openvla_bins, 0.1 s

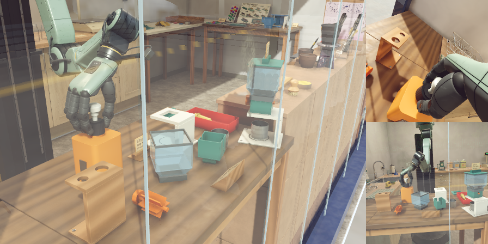R -218 6 897, -1 93 37, -64 27 -72, 36, tips 19 29 149, 27 84 150, 5 83 150, -16 79 145. Camera 490, 1 -93 -37

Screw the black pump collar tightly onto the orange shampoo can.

128 128 128 128 128 128 48 127 115 131 129 136 130 128 132 129 128 128 128
